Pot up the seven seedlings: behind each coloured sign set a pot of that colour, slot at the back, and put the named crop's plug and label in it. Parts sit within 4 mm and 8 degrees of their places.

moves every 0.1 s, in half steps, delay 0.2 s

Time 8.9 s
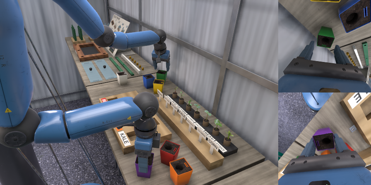C530 R505639371500600500519500598058e430576344 L535629542513594531408500539067e460561481

hold
R500500500500500500497
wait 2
R500496500
R500484500
R500472500
R498478500
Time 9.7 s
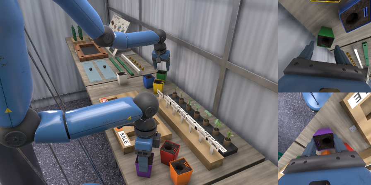C530 R505639371500600500519500598055e430576343 L535629542513594531408500539067e460561481

hold
hold
hold
R501494506500494500500
R502490516500484500500
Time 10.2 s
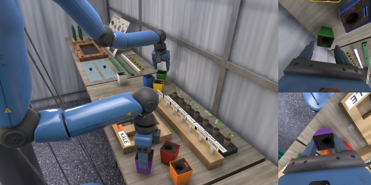C530 R505635371500600500519500598055e430576343 L535629542513594531408500539067e460561481

R506484529500470500500
R508478541500456500500
R509476551500446500500
R510478555500442500500
R510482557500440502500
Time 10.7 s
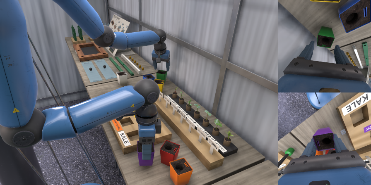C530 R506631380500600500486501599055e435577344 L535629542513594531408500539067e460561481

R510486559502438502500
R508490559502438500500
R508492557500438500500
R510494557500438500500
R510498557500438500500
